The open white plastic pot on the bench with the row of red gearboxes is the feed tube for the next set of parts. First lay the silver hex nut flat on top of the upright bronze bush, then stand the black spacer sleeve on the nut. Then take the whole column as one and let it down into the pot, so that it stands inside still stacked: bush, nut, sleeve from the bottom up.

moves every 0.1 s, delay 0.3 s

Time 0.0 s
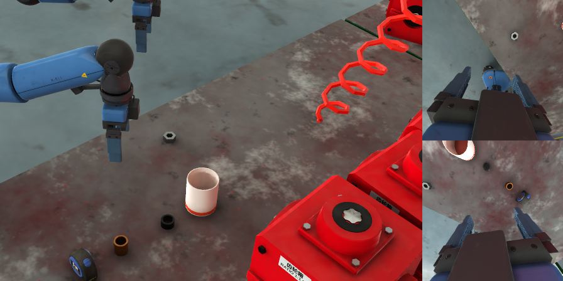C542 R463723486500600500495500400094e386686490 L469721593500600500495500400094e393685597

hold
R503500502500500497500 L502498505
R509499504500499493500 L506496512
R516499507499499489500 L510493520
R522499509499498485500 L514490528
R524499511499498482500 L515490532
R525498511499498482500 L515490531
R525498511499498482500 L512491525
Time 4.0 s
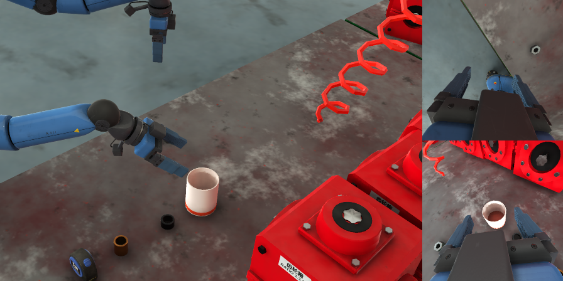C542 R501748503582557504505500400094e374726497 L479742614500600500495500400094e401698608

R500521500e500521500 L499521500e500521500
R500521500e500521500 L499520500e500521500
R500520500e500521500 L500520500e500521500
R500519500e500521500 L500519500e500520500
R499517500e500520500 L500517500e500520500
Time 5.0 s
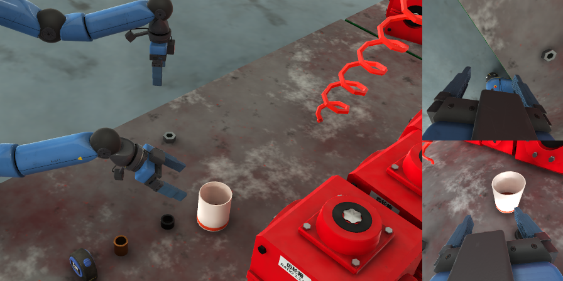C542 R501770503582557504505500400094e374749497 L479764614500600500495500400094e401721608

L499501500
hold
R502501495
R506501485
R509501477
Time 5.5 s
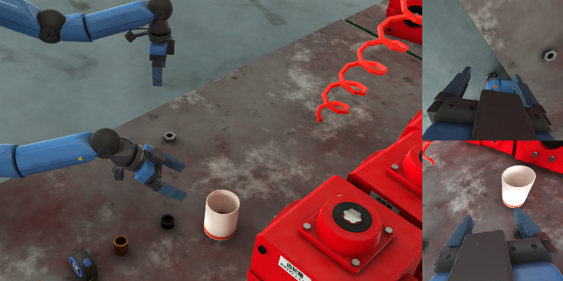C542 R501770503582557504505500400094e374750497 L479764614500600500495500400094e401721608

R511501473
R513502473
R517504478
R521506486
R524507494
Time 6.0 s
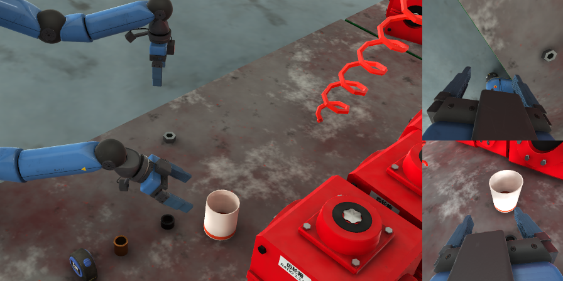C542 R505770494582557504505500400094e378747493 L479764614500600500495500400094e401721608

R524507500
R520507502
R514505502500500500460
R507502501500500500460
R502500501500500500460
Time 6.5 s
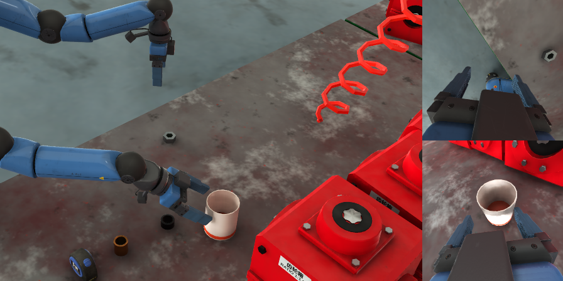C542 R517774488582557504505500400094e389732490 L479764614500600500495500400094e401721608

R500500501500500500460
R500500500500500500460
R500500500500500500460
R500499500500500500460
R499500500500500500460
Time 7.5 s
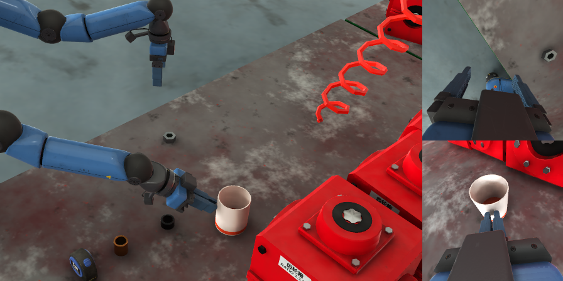C542 R521775488582557504505500400001e396720490 L479764614500600500495500400094e401721608

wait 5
R498494501500502497540 L502491498500500498500
R496488501500503495540 L504482497500500496500
R495482501500504493540 L506473495500500495500
R499473501500506489540 L509462494499500493500
R501473502500507488540 L512454493499500491500
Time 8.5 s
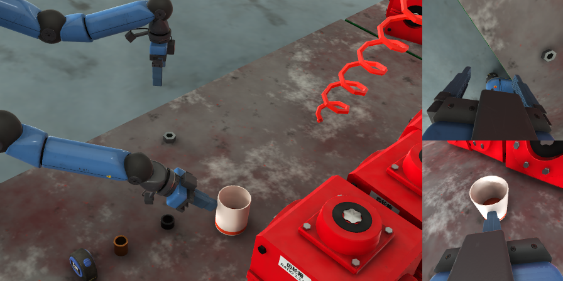C542 R521774488583556503504500400000e394723490 L479763614501600500495500400094e401721608

R502478502500505491540 L512453493499500491500
R502486502499503494540 L510459493499500492500
R501494500499502497536 L508470495500500493500
L505482497500500496500
L502492498
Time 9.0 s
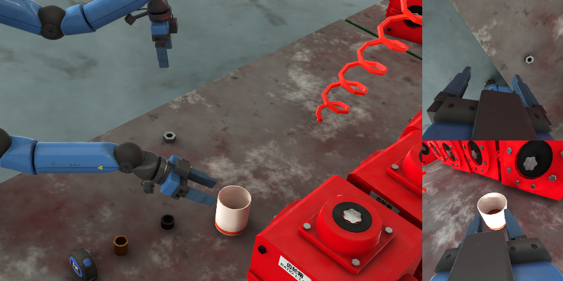C542 R520763489591542495494500400058e387735493 L485742611515599499495500400094e403717607

hold
hold
hold
R500499500
L499502500
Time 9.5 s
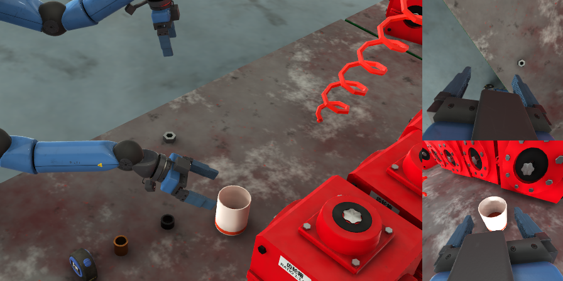C542 R521761489592539493493500400094e387736493 L487733609522598499495500400094e404714606

Re500506500 L500505500e500506500
R499499500e499510500 L500508500e500509500
Re499512500 L500509500e500511500
Re500511500 L500510500e500512500
Re501513500 L499513500e500514500
Re501514500 L499515500e500516500
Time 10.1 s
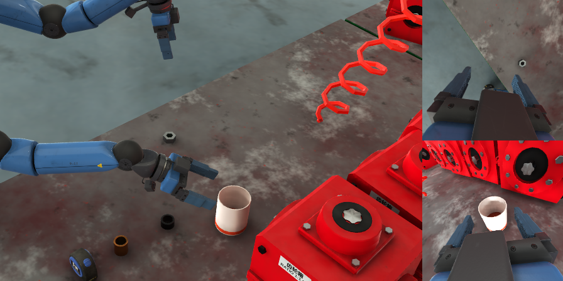C542 R521761489592539493493500400094e387738493 L487736609522598499495500400094e404716606

Re501515500 L500517500e500517500
Re502516500 L500518500e500518500
Re502516500 L500519500e500520500
Re503516500 L500520500e500521500
R500498500e503516499 L500520500e500521500
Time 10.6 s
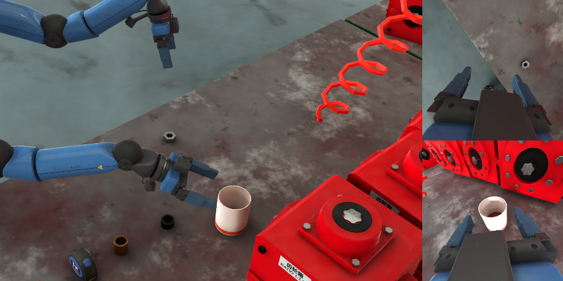C542 R521761489592539493493500400094e387746493 L487745609522598499495500400094e404724606

Re503516499 L499521500e500522500
Re504515499 L499521500e500522500
Re504515500 L500521500e500521500
Re504515500 L500521500e500521500
Re504514499 L500520500e500521500
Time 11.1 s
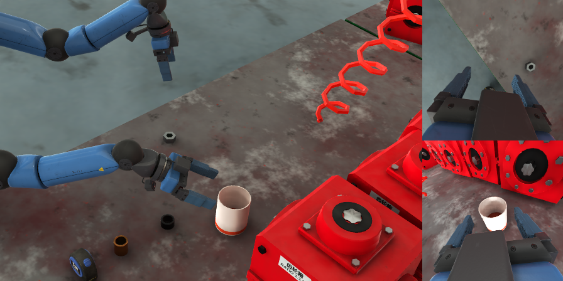C542 R521761489592539493493500400094e389755493 L487756609522598499495500400094e404735606

R500500500e504514499 L500519500e500521500
Re504514499 L500518500e500520500
Re504512499 L499517500e500519500
Re504510500 L499516500e500517500
Re503509500 L499515500e500515500
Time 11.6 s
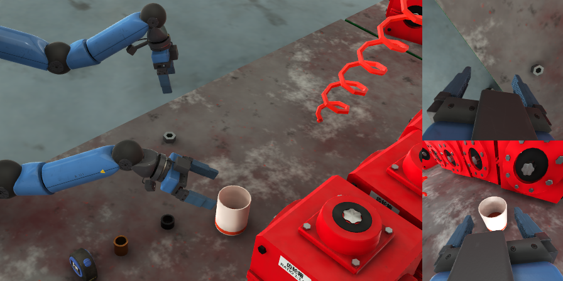C542 R521761489592539493493500400094e391763493 L487768609522598499495500400094e404747606

Re503508500 L500513500e500513500
Re502506500 L500510500e500511500
L500508500e500508500
R499500500 L499506500e499507500
R499501500 L499504500
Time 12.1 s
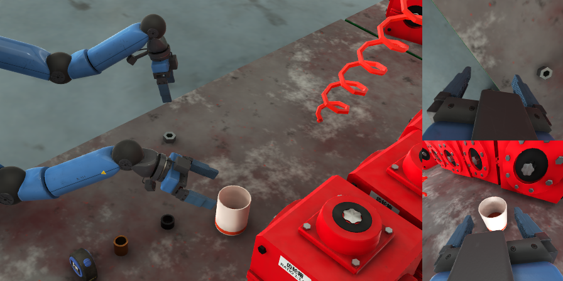C542 R521761489592539493493500400094e393768493 L487776609522598499495500400094e404756606

hold
R500500500
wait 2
R506506500
R514511499
R518513498
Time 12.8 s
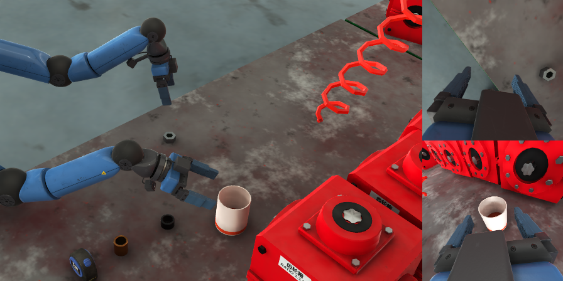C542 R521761489592539493493500400094e393770493 L487778609522598499495500400094e404759606

R519515498
R519513499
R518509499
R515506498
R511504498500500500460
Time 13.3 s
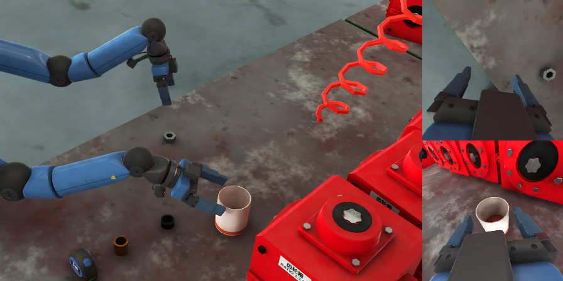C542 R527766489592539493493499400094e397763493 L487779609522598499495500400094e404759606

R506502499500500500460
R502500500500500500460
hold
R500500500501500500460
R500500500500500500490
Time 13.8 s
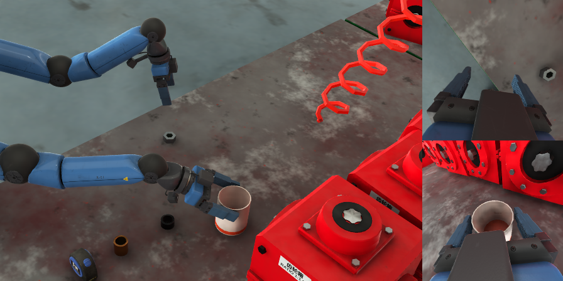C542 R536770488592539493493499400094e402748493 L487779609522598499495500400094e404759606

R500500500500500500490
R500500500500500500490
hold
hold
hold
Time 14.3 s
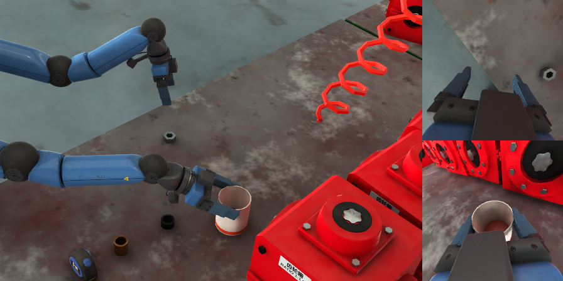C542 R536770488592539493493500400080e402747493 L487779609522598499495500400094e404759606

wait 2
R499498500 L500498500
R499494500e499499500 L500494500e500496500
R500488500e500489500 L500488500e500490500
R500481500e500483500 L499483500e500484500
R499477500e500482500 L499478500e500481500
R499476500e500483500 L499476500e501479500
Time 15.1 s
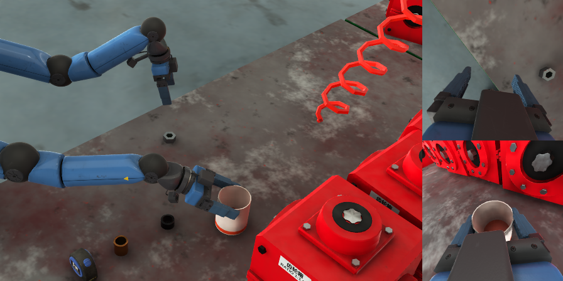C542 R536770488592539493493500400080e402747493 L487778609522598499495500400094e404758606

R499480500e500483500 L499480500e500482500
R500481500e500482500 L500481500e500481500
R500483500e500482500 L500483500e500483500
R499483500e500483500 L500484500e499484500
R499481500e500482500 L500482500e499482500
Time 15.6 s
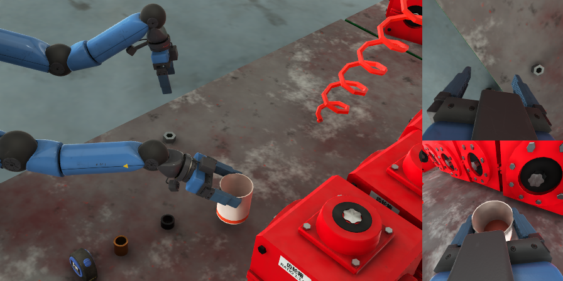C542 R536758488592539493493500400080e402737493 L487766609522598499495500400094e404748606

R500478500e500480500 L499479500e500480500
R500480500e500481500 L499480500e500482500
R499483500e500483500 L500483500e500483500
R499482500e500482500 L500482500e499482500
R500478500e500480500 L499479500e500480500
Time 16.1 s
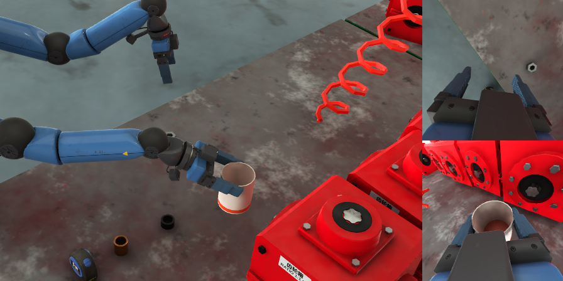C542 R536748488592539493493500400080e402727493 L487756609522598499495500400094e404737606

R499480500e500481500 L499480500e500481500
R499481500e500481500 L499480500e500481500
R500480500e500480500 L500480500e500481500
R500481500e500482500 L500482500e500483500
R499483500e500484500 L500483500e500484500
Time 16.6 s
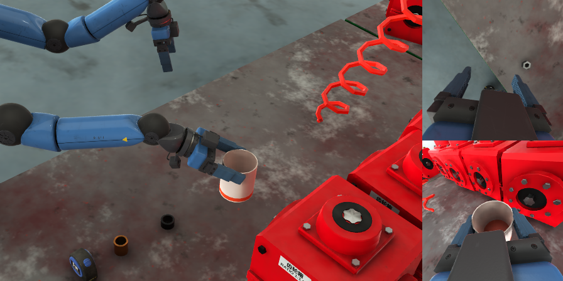C542 R536738488592539493493500400080e402716493 L487746609522598499495500400094e404727606

R499483500e500483500 L500483500e499483500
R499484500e500480500 L499485500e499484500
R499490500e500484500 L499490500e498489500
hold
R500500500
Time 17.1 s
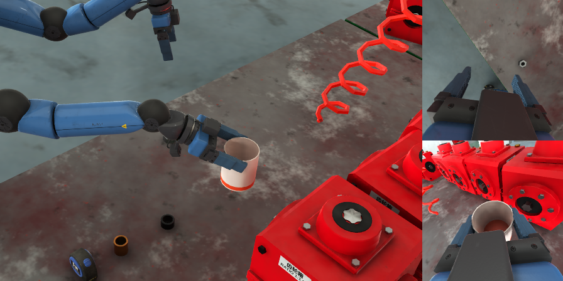C542 R536728488592539493493500400080e402706493 L487736609522598499495500400094e404717606

hold
hold
hold
R492504505500499500500
R484509509500498500500
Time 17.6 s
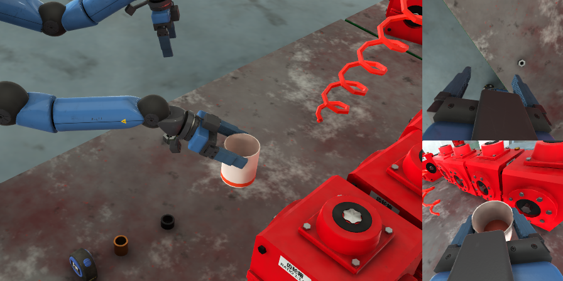C542 R536726488592539493493500400080e402702493 L487734609522598499495500400094e404714606

R476517513500497499500
R469521517500496499500
R463526521500496500500
R460527523500496500500
R460528523500496499500 L499499501
